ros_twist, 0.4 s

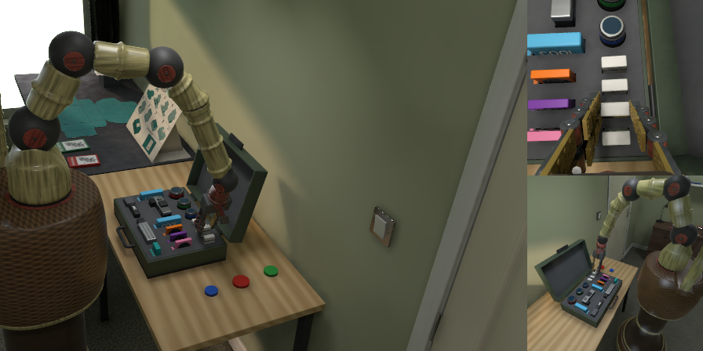R 562 -18 117, 5 43 -90, 99 -11 0, 37. Base. Camera -272 -1371 1209, 54 69 -48, 82 -57 10

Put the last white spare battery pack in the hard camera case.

twist: {linear: {x: -0.002, y: 0.000, z: -0.024}, angular: {x: 0.00, y: 0.00, z: 0.00}}
gripper: {position: 0.027}
cmd_vel: {linear: {x: 0.000, y: 0.000}, angular: {z: 0.000}}
